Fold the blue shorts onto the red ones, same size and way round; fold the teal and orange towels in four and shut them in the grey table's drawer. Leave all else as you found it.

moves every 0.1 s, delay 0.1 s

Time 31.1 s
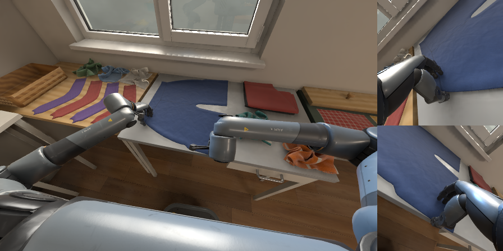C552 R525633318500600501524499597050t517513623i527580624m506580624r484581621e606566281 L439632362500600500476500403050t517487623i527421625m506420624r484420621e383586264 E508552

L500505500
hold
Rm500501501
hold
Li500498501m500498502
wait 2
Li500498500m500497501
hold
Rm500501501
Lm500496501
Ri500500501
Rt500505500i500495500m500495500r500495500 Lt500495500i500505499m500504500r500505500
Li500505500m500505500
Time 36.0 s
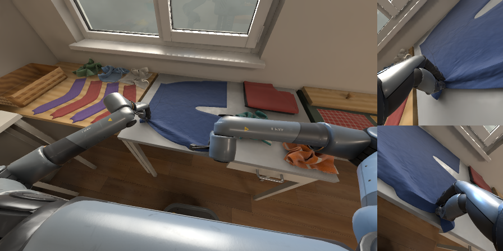C552 R525632318500600501524499597000t516540623i524555625m506555625r487548621e606566281 L439632362500600500476500403001t517460624i524444626m506442625r487451621e382586264 E508552

hold
L499505500
hold
hold
L498504500
hold
R500504500
hold
R500503499 L499505500
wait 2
R500500498 L498501499
R500495497 L497497498
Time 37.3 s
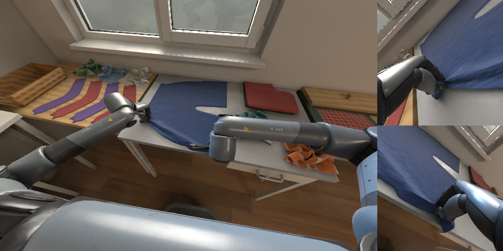C552 R525632318500600501524499597000t516540623i524555625m506555625r487548621e606566281 L439632362500600500476500403001t517460624i524444626m506442625r487451621e383586264 E508552

R500489496499500500500 L497492497
R499484494 L497487495
R499483493 L497485493
R499484492 L497485492
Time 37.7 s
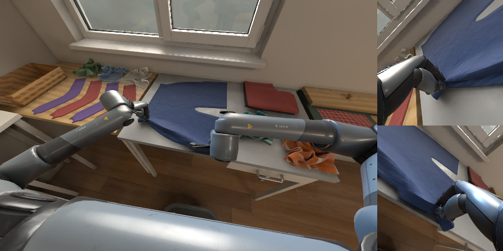C552 R525627316500600500524500597000t516540623i524556625m506555625r487548621e607564281 L438628360500600500476500403001t517460624i524444626m506442625r487451621e381584262 E508552

R498486492 L497488492
R498487493 L498490493
R499490494 L499491494
R499494496 L499494495
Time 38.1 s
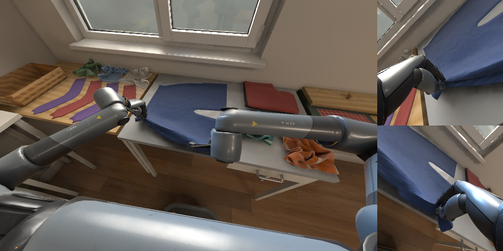C552 R524621313500600500524500597000t516540623i524556625m506555625r487548621e607561281 L438622357500600500476500403001t517460624i524444626m506442625r487451621e379580260 E508552

R500497497 L499497498
R500499499
hold
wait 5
R500493502 L500497501
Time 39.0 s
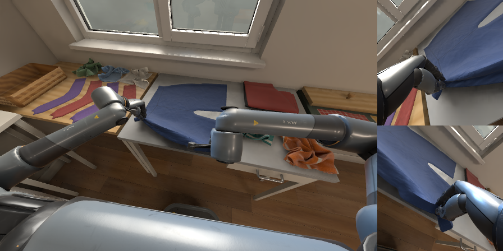C552 R524620312500600500524500597000t516540623i524556625m506555625r487548621e607561281 L438621356500600499476499403001t517460624i524444626m506442625r487451621e378579259 E508552

R501485504 L500493503
R502477508 L501489506
R503472512 L502487509
R504470514 L502486510
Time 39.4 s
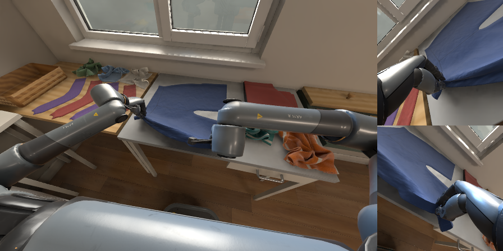C552 R524615313500600500524500597000t516540623i524556625m506555625r487548621e607557281 L438619357500600499476499403001t517460624i524444626m506442625r487451621e379579261 E508552

R505470516 L502486509
R505471517 L503486510501500500500
R506473518 L504487510
R507474520 L504488510
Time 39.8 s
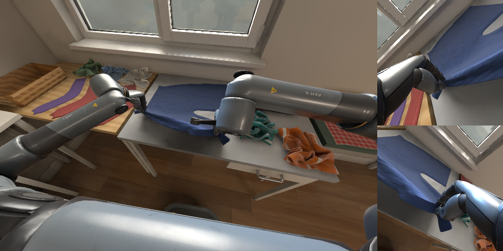C552 R526602320500600499524500597000t516540623i524556625m506555625r487548621e608550281 L439613361500600500476500403001t517460624i524444626m506442625r487451621e380577266 E508552

R507475521 L504488511
R508477522 L505489511
R509478524 L505490511
R509480526 L505490511
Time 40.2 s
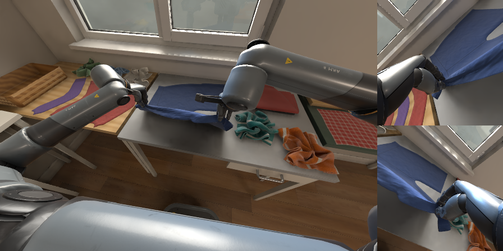C552 R529591329500600499524501597000t516540623i524556625m506555625r487548621e609546280 L441608366500600500476500403001t517460624i524444626m506442625r487451621e382577271 E508552

R509482527 L504490512
R509484528 L505490513
R509485528 L505490513
R508488526 L504492513
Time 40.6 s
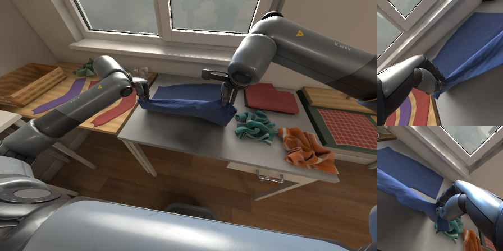C552 R532583341500600499524501597000t516540623i524556625m506555625r487548621e608543281 L443603371500600500476500403001t517460624i524444626m506442625r487451621e384577277 E508552

R507490524 L504493511500500501500
R506493519 L503495508
R505496513 L502497506
R503498506 L501498504
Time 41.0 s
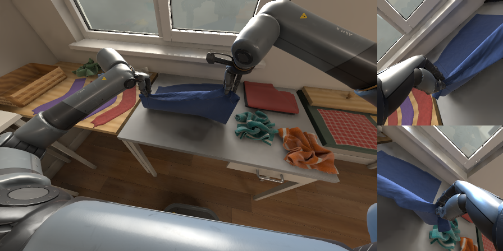C552 R536578352500600499524501597000t516540623i524556625m506555625r487548621e606542283 L445600376500600500476500403001t517460624i524444626m506442625r487451621e387576283 E508552

R501499502 L500499501
hold
hold
hold
hold
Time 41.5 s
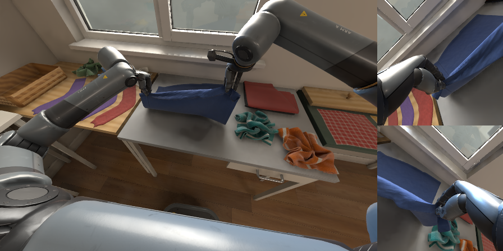C552 R536577354500600499524501597000t516540623i524556625m506555625r487548621e605542283 L445599378500600500476500403001t517460624i524444626m506442625r487451621e388576283 E508552

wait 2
B503500500
B514500500
B530500499
B543500497
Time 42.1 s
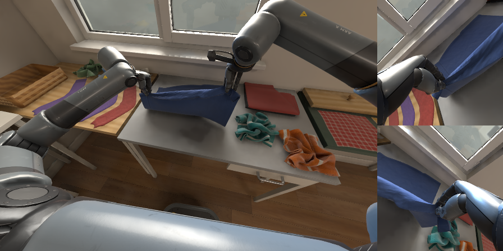C552 R536576355500600500524500597000t516540623i524556625m506555625r487548621e606542283 L445599378500600500476500403001t517460624i524444626m506442625r487451621e388577284 E508552

B550500496
B551499497
B545499497
B534499499
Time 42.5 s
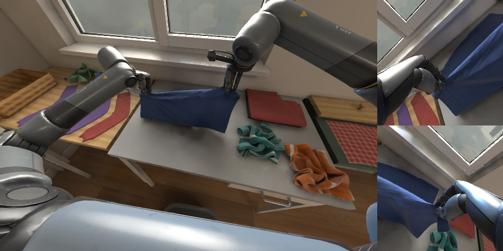C553 R536577354500600499524501597000t516540623i524556625m506555625r487548621e605542280 L445600377500600499476499403001t517460624i524444626m506442625r487451621e387576280 E508552

B519500501
hold
hold
hold
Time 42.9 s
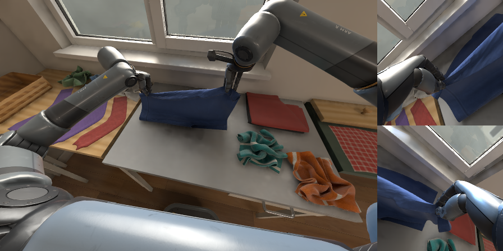C552 R536577354500600499524501597000t516540623i524556625m506555625r487548621e605542283 L445600377500600499476499403001t517460624i524444626m506442625r487451621e388576283 E508552

hold
hold
hold
hold
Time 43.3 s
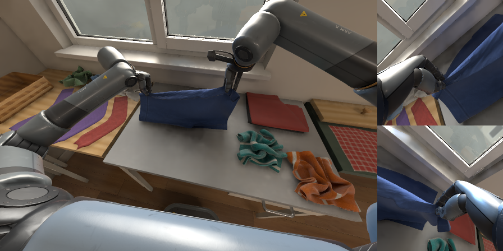C552 R536577354500600499524501597000t516540623i524556625m506555625r487548621e605542283 L445600377500600500476500403001t517460624i524444626m506442625r487451621e388576283 E508552

hold
hold
hold
R500500500
